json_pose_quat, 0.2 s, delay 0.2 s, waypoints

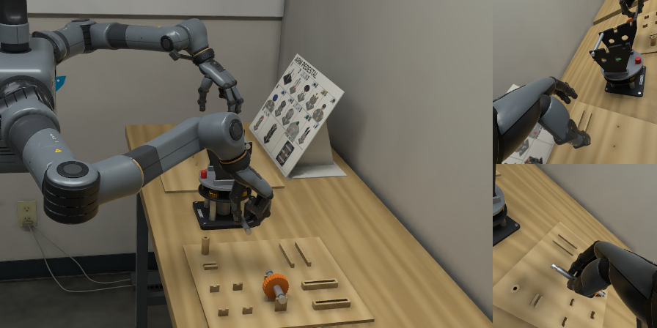R 525 -293 998, -21 0 -98, 98 1 -21, 6, tips 16 35 123, 24 58 125, 6 58 124, -14 42 56. L 557 206 1074, -1 0 -100, -78 63 1, 75, tips 17 -1 123, 28 -92 125, 6 -92 124, -13 -40 67. Base. Camera 171 -1664 1723, 23 89 -39, 97 -22 6
{"right": {"position": [0.525, -0.293, 0.998], "rotation": [0.074, -0.700, -0.706, 0.073], "gripper": 0.006, "thumb": [0.016, 0.035, 0.123], "index": [0.024, 0.058, 0.125], "middle": [0.006, 0.058, 0.124], "ring": [-0.014, 0.042, 0.056]}, "left": {"position": [0.557, 0.206, 1.074], "rotation": [0.002, 0.431, -0.902, -0.003], "gripper": 0.075, "thumb": [0.017, -0.001, 0.123], "index": [0.028, -0.092, 0.125], "middle": [0.006, -0.092, 0.124], "ring": [-0.013, -0.040, 0.067]}, "base": [0.000, 0.000, 0.000]}

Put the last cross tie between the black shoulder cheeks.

{"right": {"position": [0.547, -0.215, 1.048], "rotation": [0.074, -0.697, -0.710, 0.075], "gripper": 0.000, "thumb": [0.018, 0.053, 0.117], "index": [0.024, 0.048, 0.121], "middle": [0.006, 0.052, 0.121], "ring": [-0.013, 0.041, 0.057]}, "left": {"rotation": [0.002, 0.433, -0.901, 0.000], "gripper": 0.076, "index": [0.027, -0.093, 0.125], "middle": [0.006, -0.093, 0.124]}}
